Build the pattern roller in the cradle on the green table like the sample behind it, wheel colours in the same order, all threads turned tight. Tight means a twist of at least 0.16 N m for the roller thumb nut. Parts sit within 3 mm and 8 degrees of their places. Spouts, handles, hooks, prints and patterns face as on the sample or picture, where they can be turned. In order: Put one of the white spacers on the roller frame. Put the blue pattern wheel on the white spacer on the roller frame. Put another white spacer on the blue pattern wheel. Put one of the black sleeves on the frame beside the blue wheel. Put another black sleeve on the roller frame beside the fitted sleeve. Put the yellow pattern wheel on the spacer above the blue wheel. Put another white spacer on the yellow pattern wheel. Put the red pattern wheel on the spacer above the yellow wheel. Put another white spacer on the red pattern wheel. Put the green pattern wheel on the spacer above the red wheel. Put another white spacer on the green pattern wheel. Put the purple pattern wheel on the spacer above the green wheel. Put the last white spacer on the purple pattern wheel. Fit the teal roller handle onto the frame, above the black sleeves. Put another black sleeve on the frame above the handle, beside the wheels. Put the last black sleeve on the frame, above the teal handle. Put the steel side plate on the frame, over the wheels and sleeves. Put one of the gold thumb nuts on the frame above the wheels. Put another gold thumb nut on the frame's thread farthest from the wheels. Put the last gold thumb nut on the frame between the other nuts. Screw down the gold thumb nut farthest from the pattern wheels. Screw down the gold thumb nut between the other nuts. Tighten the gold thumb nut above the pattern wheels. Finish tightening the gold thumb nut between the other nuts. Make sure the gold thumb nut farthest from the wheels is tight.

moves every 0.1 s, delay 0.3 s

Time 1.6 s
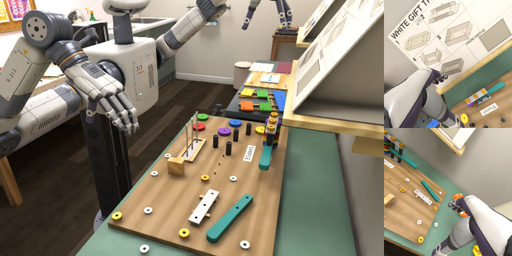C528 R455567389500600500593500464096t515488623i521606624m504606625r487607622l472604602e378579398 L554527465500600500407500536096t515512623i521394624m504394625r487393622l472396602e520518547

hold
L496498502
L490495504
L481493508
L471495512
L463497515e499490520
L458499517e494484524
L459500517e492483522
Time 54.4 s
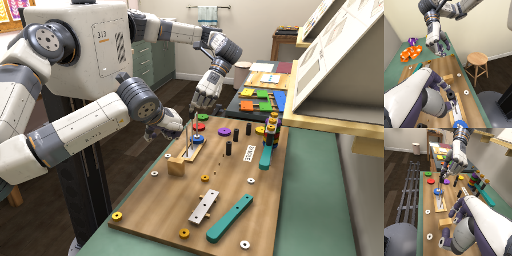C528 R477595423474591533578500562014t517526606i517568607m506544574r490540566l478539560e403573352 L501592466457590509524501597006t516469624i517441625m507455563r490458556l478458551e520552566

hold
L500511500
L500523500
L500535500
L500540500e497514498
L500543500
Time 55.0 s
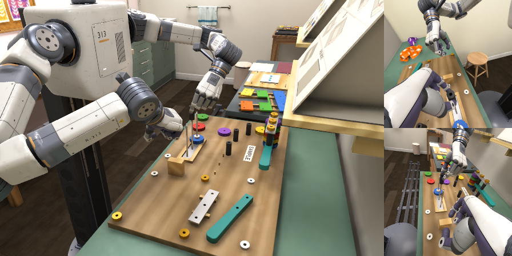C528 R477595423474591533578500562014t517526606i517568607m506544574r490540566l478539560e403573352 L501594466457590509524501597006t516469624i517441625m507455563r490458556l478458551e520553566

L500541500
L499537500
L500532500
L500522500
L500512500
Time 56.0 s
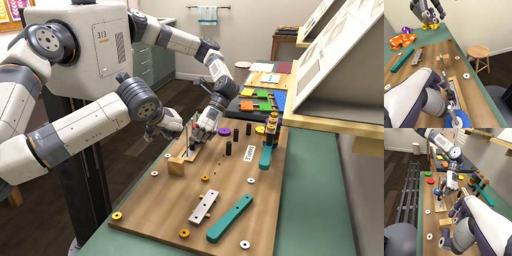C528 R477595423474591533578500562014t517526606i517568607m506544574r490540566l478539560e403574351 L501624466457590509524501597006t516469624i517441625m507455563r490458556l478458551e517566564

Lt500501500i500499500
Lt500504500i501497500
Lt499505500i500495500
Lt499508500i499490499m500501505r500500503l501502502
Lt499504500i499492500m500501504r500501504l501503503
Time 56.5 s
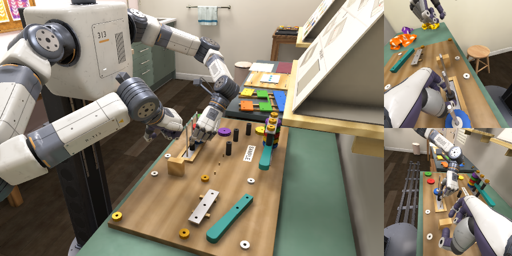C528 R477595423474591533578500562014t517526606i517568607m506544574r490540566l478539560e403574351 L501624466457590509524501597007t516470624i516440626m507455563r490458556l478458551e517566564

Li499495500m500502508r500502507l500502505
L500498500m500500506r500500504
L500491500m500500506r500500504l500500502
L500482500m500500502r500500502l501500502
L500469500m500500502r500500502e505484503
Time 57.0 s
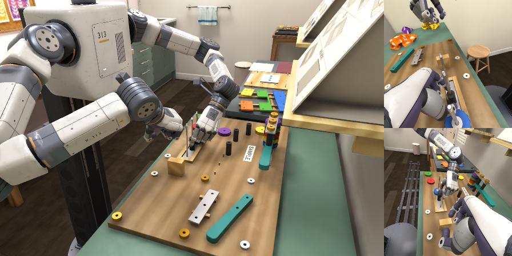C528 R477595423474591533578500562014t517526606i517568607m506544574r490540566l478539560e403574351 L501624466457590509524501597019t515477624i515430625m507457567r490459560l479461554e517566564

L500460500r500500502l500500502e506479503
L501455500l500500502
L503455499r500501501
R500500500 L509463498500498500500r500501501
L515473497500497500500
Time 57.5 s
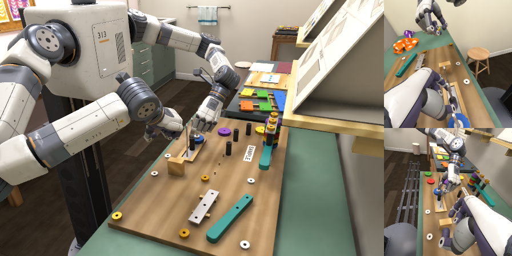C528 R477595423474591533578500562014t517526606i517568607m506544574r490540566l478539560e403573351 L501612466458590509524501597018t515477624i515430625m507457573r490459565l479461558e518560565

L523484495501495500500
L527494494501494500500
L530508493500493500500
L531520493500493500500e501505495
L533530493500492499500
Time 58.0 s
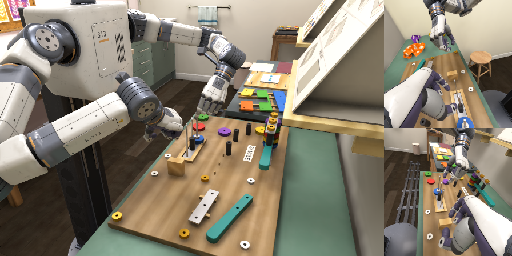C528 R477595423474591533578500562014t517526606i517568607m506544574r490540566l478539560e403573352 L505596466458590508521501598019t515477624i515430625m507457574r490460566l479461559e520553565

L534535493501492499500
L532535493501492499500
L528531494500493499500
L522523496500495499500
L515515497500496499500
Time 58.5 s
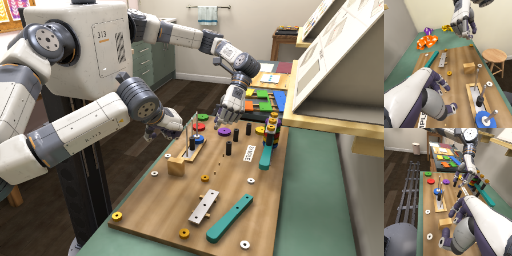C528 R477595423474591532578500562014t517526606i517568607m506544574r490540566l478539560e403573351 L523606462457590503507500600019t515477624i515430625m507457574r490460566l479461559e521557561

L507507498
hold
L500500500500500500500
hold
hold
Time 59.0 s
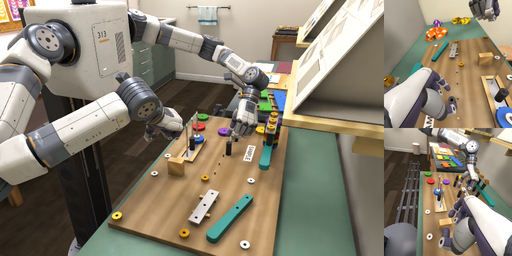C528 R477595423474591532578500562014t517526606i517568607m506544574r490540566l478539560e403573351 L533617459458591499498500600019t515477624i515430625m507457574r490460566l479461559e521562557

L500506500
L501512500
L501516501e499504498
L501516500
L500513500
L500510500
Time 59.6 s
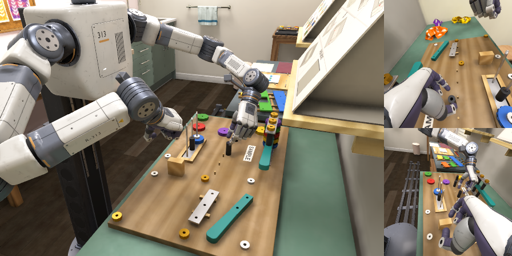C528 R477595423474591533578500562014t517526606i517568607m506544574r490540566l478539560e403573351 L533619459458591499498500600019t515477624i515430625m507457574r490460566l479461559e521563556

hold
hold
L500500500
hold
hold
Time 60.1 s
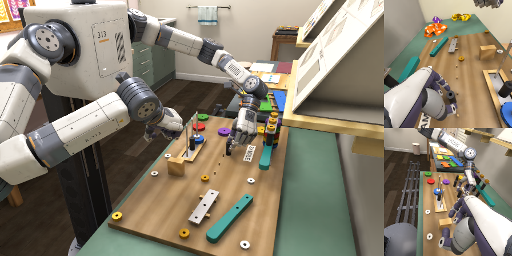C528 R477595423474591533578500562014t517526606i517568607m506544574r490540566l478539560e403573351 L533625460458591499498500600019t515477624i515430625m507457574r490460566l479461559e520565555

Lt500495500i500505500
hold
Li500505500
Lt500496500i500506500
Lt500497500i500505500
Lt500496500i501506500
Lt500496500i501506500
Lt500499500i501503499
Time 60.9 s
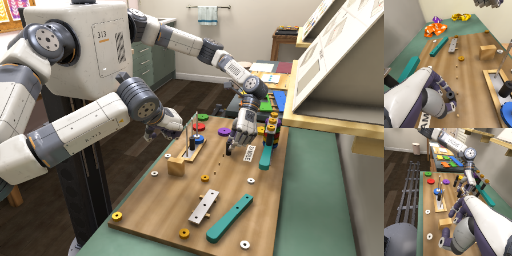C528 R477595423474591533578500562014t517526606i517568607m506544574r490540566l478539560e403573351 L533625460458591499498500600011t515472624i515436626m507457574r490460566l479461559e520565555

Lt500495498i501507497m500500499r500500499l500500499
Lt500490497i501510496m500500497r500500497l501500497
Lt501488496
Lt501488497i501510497m500500497r500500497
Lm500500497r500500497l501500498
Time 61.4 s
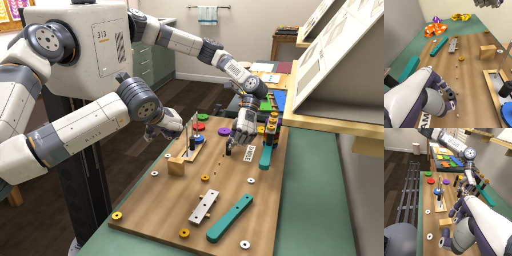C528 R477595423474591533578500562014t517526606i517568607m506544574r490540566l478539560e403573351 L533625460458591499498500600007t515470625i516440626m507457574r490460566l479461559e520565555

Lm500500497l500500498
Lm500500497r500500497l500500498
L500499500m500500497r500500497l500500498
L500496500
L500492500m500500497r500499497l500499498
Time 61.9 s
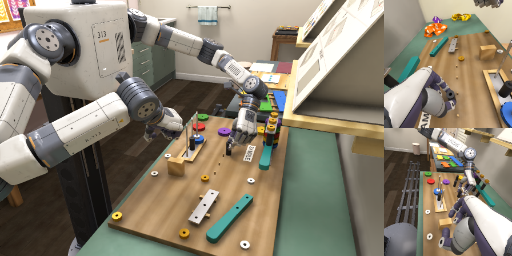C528 R477595423474591533578500562014t517526606i517568607m506544574r490540566l478539560e403573351 L533625460458591499498500600006t515469624i516440625m507456569r491460561l479461555e520565555

L499486500
L496480500500501500500
L489473498500504500500m500499498r499499499l500499499
L480467496500506500500
L471463495500509500500e505483502
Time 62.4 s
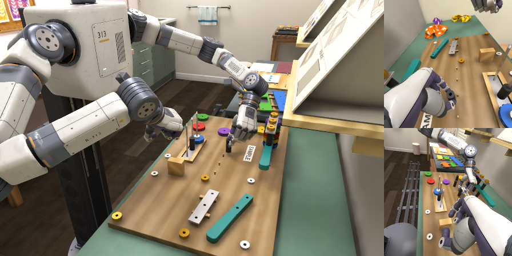C528 R477595423474591533578500562014t517526606i517568607m506544574r490540566l478539560e403573351 L533621460458591499498500600006t515469624i516440625m507456565r491459557l479460552e521564556

L465460495500511500500r500499499l500499499e506481500
L462459495500512501500
L462460495500511501500
L464462495500511500500
L466467495500510500500
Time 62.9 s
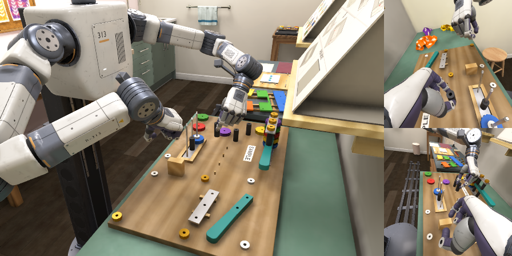C528 R477595423474591533578500562014t517526606i517568607m506544574r490540566l478539560e403573351 L520603458459591505512500599006t515469624i516440625m507455563r490458556l478459551e523556557

L467478495500510501500
L469491495500510501500e504496488
L475500496500508501500
L481505497500506500500
L490505499
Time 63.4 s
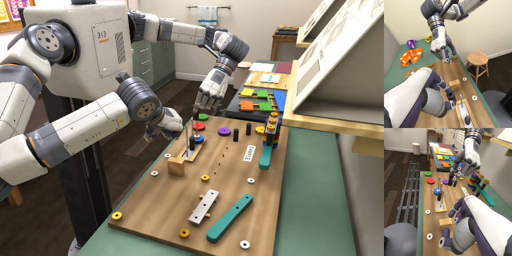C528 R477595423474591533578500562014t517526606i517568607m506544574r490540566l478539560e403573351 L502588455460591513530500595006t515469624i516440625m507455563r490458556l478458551e525551553

hold
hold
hold
L501503499500500502500
L502506499501500502500
L502506499
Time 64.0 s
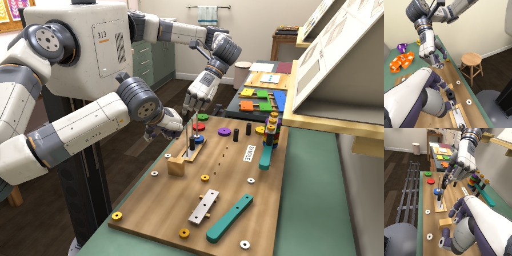C528 R477595423474591533578500562014t517526606i517568607m506544574r490540566l478539560e403574351 L496589455461591515537500593006t515469624i516440625m507455563r490458556l478458551e526551550

L501505499
L500506500
L500507500
hold
hold
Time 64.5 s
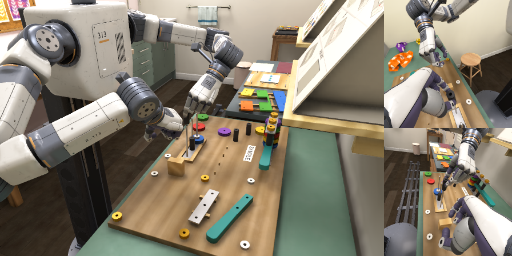C528 R477595423474591533578500562014t517526606i517568607m506544574r490540566l478539560e403574351 L497591454459590516537500593006t515469624i516440625m507455563r490458556l478458551e526552549

hold
L499511500
L499523500
L500535500t502489497r500499500
L501540500e495517500
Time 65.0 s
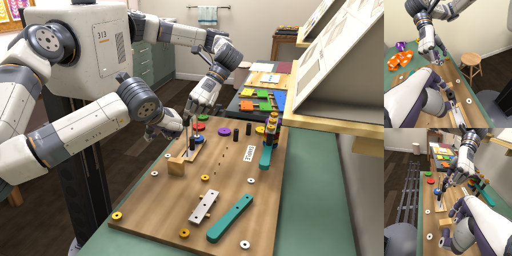C528 R477595423474591533578500562014t517526606i517568607m506544574r490540566l478539560e403574351 L497593454459590516537500593006t515469624i516440625m507455563r490458556l478458551e526553550

L500543500e494518499
L500542500e494518498
L500538500e494517498
L500532500e495514498
L500521500
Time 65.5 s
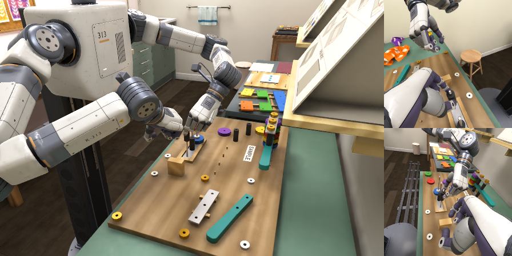C528 R477595423474591532578500562014t517526606i517568607m506544574r490540566l478539560e403573351 L496609454459590516537500593006t516469624i516441625m507455563r490457556l478458551e523561549

L500512500
hold
hold
L500500500
hold
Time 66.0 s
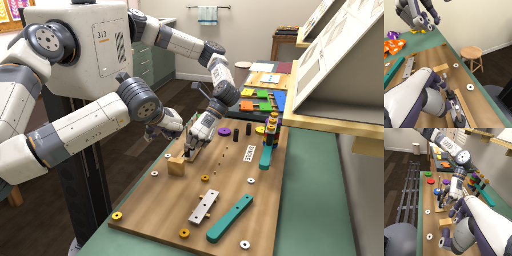C528 R477595423474591533578500562014t517526606i517568607m506544574r490540566l478539560e403573351 L496623454459590516537500593006t516469624i516441625m507455563r490457556l478458551e521567548

hold
Lt501495499i501505499
Lt501500500i500501500
Lt500502500i500498500
Lt500504500i500496500
Lt499509500i499489500m500500502r500501502l500501501
Li499490500m500503504r500503503l501502505
Lt499504500m500501507r500502506l500501504
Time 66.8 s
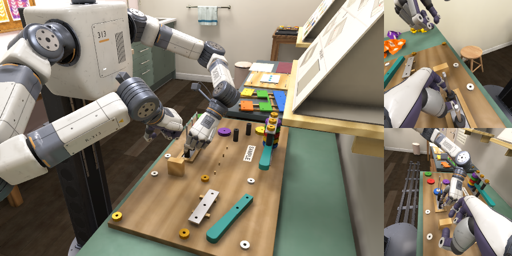C528 R477595423474591533578500562014t517526606i517568607m506544574r490540566l478539560e403573351 L496624454459590516537500593009t516471624i516439626m507455563r490457556l478458551e521567548

Li500498500m499500506r500501504l501502504
Lm499500506l500501504
Lm500500502r500500502l501501504
L501495500m500500502r500500502
L502486499m500500502
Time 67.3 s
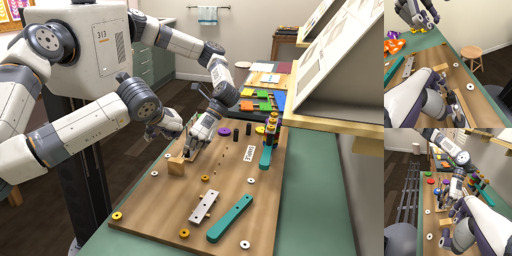C528 R477595423474591533578500562014t517526606i517568607m506544574r490540566l478539560e403573351 L496624454459590516537500593020t515478624i515429626m506457570r490459561l478461555e521567548

L506479497r500500502l500500501
L513476495m500499502r500500502
L523478494500499500500m500499501
L534483494500497501500r500500502
L542487501500493500500e503490503
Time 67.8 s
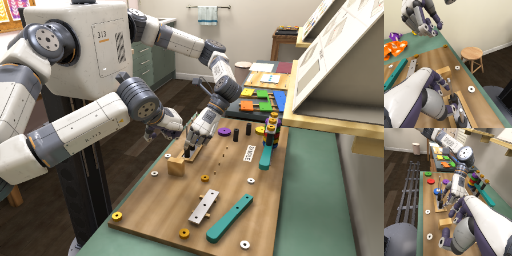C528 R477595423474591533578500562014t517526606i517568607m506544574r490540566l478539560e403573351 L498618454459590516537500593020t515478624i515428626m506457573r490460564l479461559e522565548

L546488511500488500500e501488515
L547488522500484500500e498487527
L546488529500482500500
L544487533500481499500
L542487534500481499500
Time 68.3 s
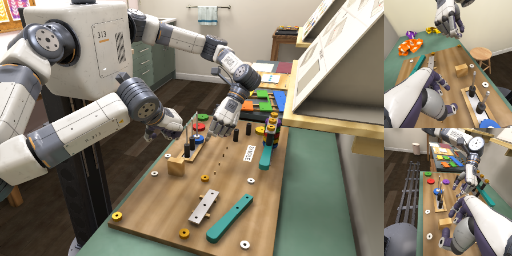C528 R477595423474591533578500562014t517526606i517568607m506544574r490540566l478539560e403573352 L517610455457590511525500597020t515478624i515429626m506456574r490460566l479461559e524560549

L540487534500481499500
L540488534500480500500e490487531
L539491534500480500500
L538497533500481500500
L537506532500482499500
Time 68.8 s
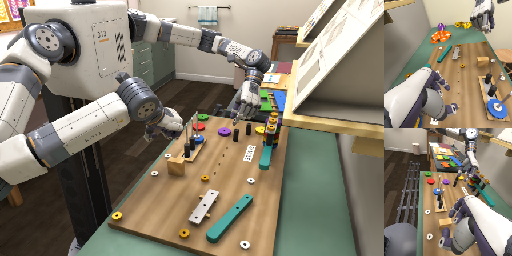C528 R477595423474591533578500562014t517526606i517568607m506544574r490540566l478539560e403573352 L539603471457590496491500600020t515478624i515429626m506456574r490460566l479461559e520555566

L536518532501482499500
L534527531501482500500
L532534530500483500500
L530537527500485500500e494509504
L526535524500487499500e497508501
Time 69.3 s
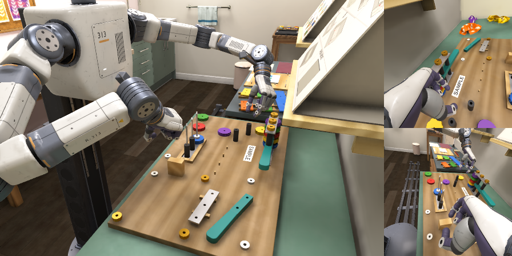C528 R477595423474591533578500562014t517526606i517568607m506544574r490540566l478539560e403573351 L558606487461590483459500591020t515478624i515429626m506456574r490460566l479461559e514553577

L520530518501490499500
L513523512501493499500
L507514506500496500500
hold
hold
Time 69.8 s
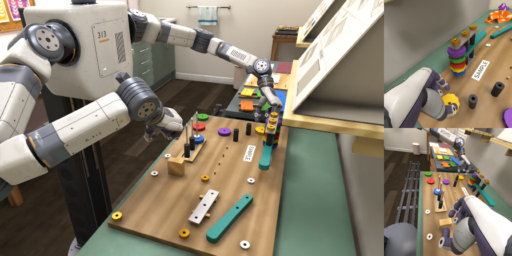C528 R477595423474591533578500562014t517526606i517568607m506544574r490540566l478539560e403573351 L570621499466590475440500580020t515478624i515429626m506456574r490460566l479461559e511557579

hold
hold
Lt500505500i500495500
Lt500515500i500485500
hold
hold
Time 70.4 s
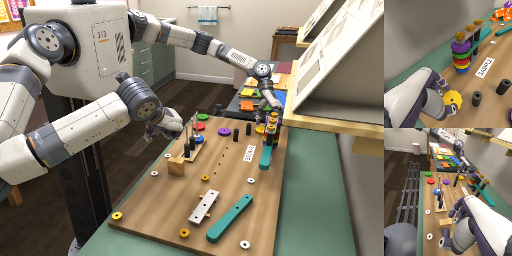C528 R477595423474591533578500562014t517526606i517568607m506544574r490540566l478539560e403573351 L572625500467590473438500578020t515478624i515429626m506456574r490460566l479461559e511559579

hold
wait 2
L500501500
L500502500
L500503500
L501503500
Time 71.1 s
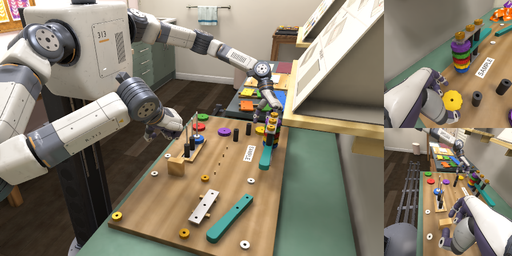C528 R477595423474591533578500562014t517526606i517568607m506544574r490540566l478539560e403573351 L572625500467590474438500578043t515493624i515414626m506456574r490460566l479461559e511559579

L501504500
L500506500
L500507500
L500507500
L500507501
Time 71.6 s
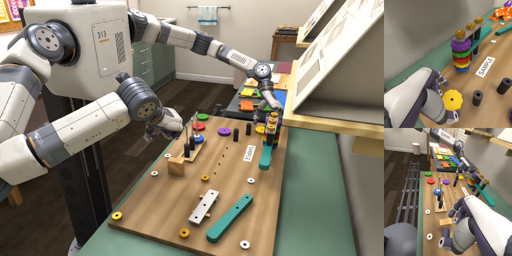C528 R477595423474591533578500562014t517526606i517568607m506544574r490540566l478539560e403573351 L572626500467590474438500578043t515493624i515414626m506456574r490460566l479461559e511560578

L500507500
L500505500
L500504500
hold
hold
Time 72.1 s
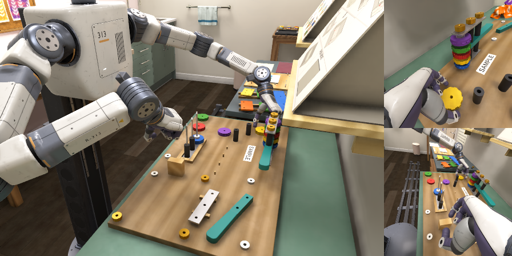C528 R477595423474591533578500562014t517526606i517568607m506544574r490540566l478539560e403573351 L572630500467590474438500578043t515493624i515414626m506456574r490460566l479461559e511562577

hold
Lt500494500i500503500
hold
Li500503500
Lt500496500i500504500
Lt500497500
